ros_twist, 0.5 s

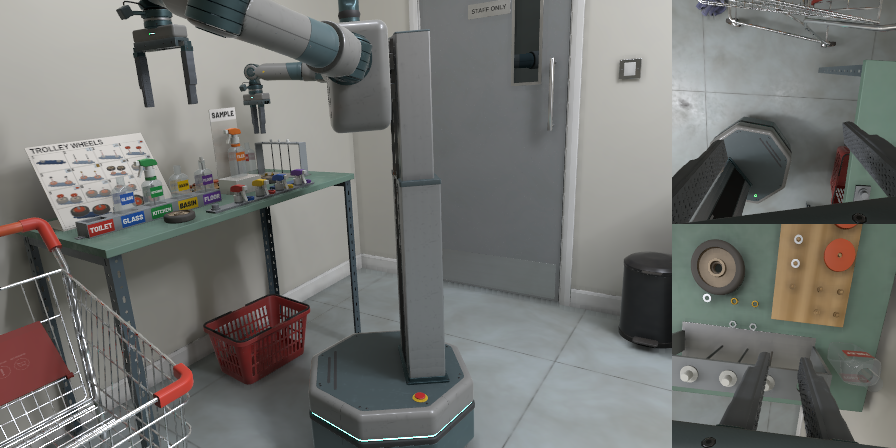R 471 -753 1050, 1 1 -100, 78 -62 0, 32. L 510 327 1218, 0 0 -100, 90 -43 0, 128. Base. Camera 105 1580 1222, 2 -96 -26, -100 0 -8

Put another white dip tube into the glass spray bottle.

right_twist: {linear: {x: -0.041, y: -0.026, z: -0.020}, angular: {x: 0.00, y: 0.00, z: 0.00}}
right_gripper: {position: 0.032}
left_twist: {linear: {x: 0.001, y: 0.000, z: 0.000}, angular: {x: 0.00, y: 0.00, z: 0.00}}
left_gripper: {position: 0.128}
cmd_vel: {linear: {x: 0.000, y: 0.000}, angular: {z: 0.000}}
